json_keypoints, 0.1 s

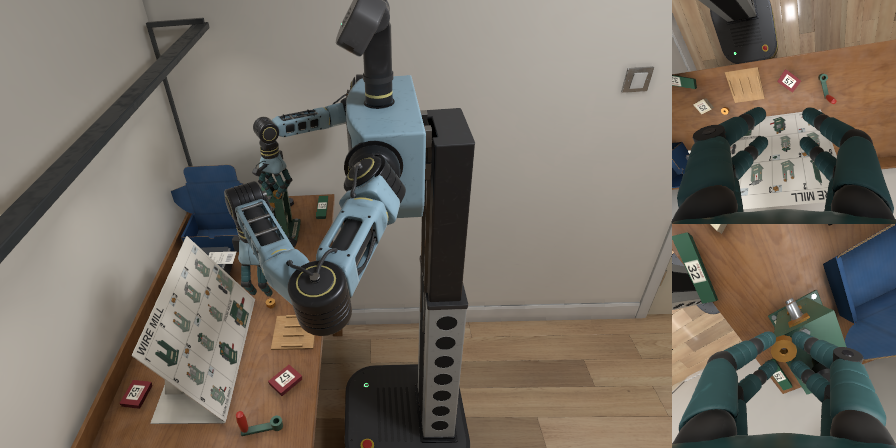R 396 -348 1016, 0 -1 -100, 88 -47 0, 16, tips 19 -16 131, 19 16 131, -19 15 131, -19 -16 131. L 330 236 1140, -1 0 -100, 16 99 0, 37, tips 19 27 131, 19 -26 131, -19 -26 131, -19 26 131. Base. Camera 77 1053 1897, 8 -80 -59, -100 -3 -8
{"right": {"points": [395.8, -347.0, 1135.9, 380.0, -339.2, 1015.8, 411.6, -356.1, 1015.9], "thumb": [18.5, -16.0, 131.0], "index": [18.6, 16.1, 131.0], "middle": [-18.6, 15.3, 131.2], "ring": [-18.6, -15.6, 131.0]}, "left": {"points": [330.6, 235.4, 1260.3, 334.6, 264.0, 1140.4, 325.4, 207.7, 1140.2], "thumb": [18.6, 26.7, 131.3], "index": [18.6, -26.5, 131.1], "middle": [-18.6, -26.3, 131.4], "ring": [-18.6, 26.4, 130.9]}, "base": [0.0, 0.0, 0.000]}

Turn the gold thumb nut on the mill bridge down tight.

{"right": {"points": [394.8, -348.1, 1135.3, 377.8, -350.1, 1015.2, 413.3, -345.2, 1015.5], "thumb": [18.3, -16.7, 131.3], "index": [18.6, 15.9, 130.7], "middle": [-18.6, 16.0, 130.8], "ring": [-18.6, -15.7, 130.2]}, "left": {"points": [330.4, 235.5, 1260.4, 334.4, 264.2, 1140.5, 325.1, 207.6, 1140.3], "index": [18.6, -26.1, 130.8], "middle": [-18.6, -26.6, 131.5], "ring": [-18.6, 25.6, 131.4]}, "base": [0.1, -0.1, 0.000]}
